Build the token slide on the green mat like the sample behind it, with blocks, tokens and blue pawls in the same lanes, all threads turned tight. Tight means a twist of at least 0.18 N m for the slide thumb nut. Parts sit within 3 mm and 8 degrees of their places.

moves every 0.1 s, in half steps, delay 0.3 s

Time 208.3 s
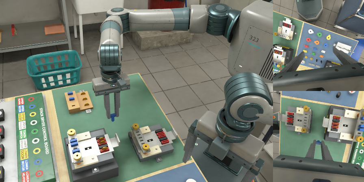C541 R488687420504599490407500463023e487629513 L553645335500600500575500434128e637591331

R597508435e506514425
R573514452494500498500e507514445
R549518468
R528516483
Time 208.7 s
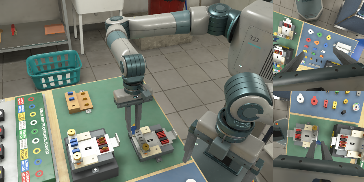C541 R508688406505599486407499464023e487633499 L553645335500600500575500434128e637591331

R514512493
hold
hold
R502500501
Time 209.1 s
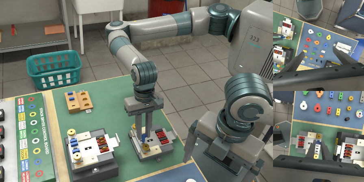C541 R516691400506599484407500464023e488635492 L553645335500600500575500434128e637591331

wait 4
R501498503
hold
hold
hold
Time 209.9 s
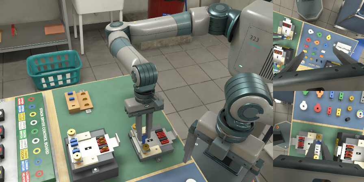C541 R516692400506599484407500464023e488635492 L553645335500600500575500434128e637591331

hold
R502502501
R501508503
R501510503
R501508503
R500502504
